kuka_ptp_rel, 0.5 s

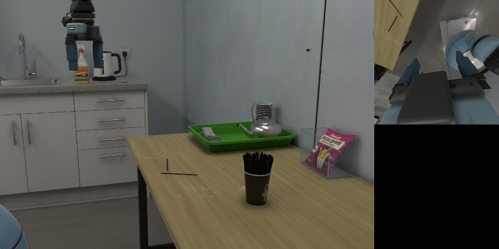R joints -61 -12 3 124 1 67 63, 321 329 1142, 0 0 -100, 0 -100 0, 94. Camera 1141 -513 1217, -48 85 -22, 87 49 0

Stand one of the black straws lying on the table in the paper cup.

PTP_REL {A1 0.40, A2 3.64, A3 -0.68, A4 0.00, A5 -0.24, A6 -3.66, A7 -3.30}
GRIP(45.4)
